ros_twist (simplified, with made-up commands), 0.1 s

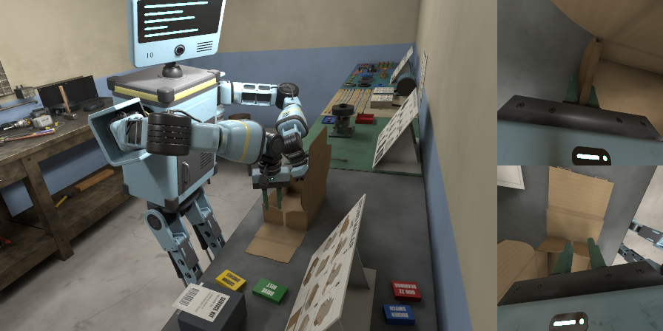R 439 -147 996, 1 0 -100, -92 -38 0, 29. L 490 131 901, 38 0 -93, -2 -100 0, 9. Base. Camera 780 -952 1548, -41 81 -42, 90 42 -9

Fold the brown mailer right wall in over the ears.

right_twist: {linear: {x: -0.031, y: -0.139, z: -0.010}, angular: {x: 0.00, y: 0.04, z: 1.11}}
right_gripper: {position: 0.020}
left_twist: {linear: {x: 0.000, y: 0.000, z: 0.000}, angular: {x: 0.00, y: 0.00, z: 0.00}}
left_gripper: {position: 0.000}
cmd_vel: {linear: {x: 0.000, y: 0.000}, angular: {z: 0.00}}
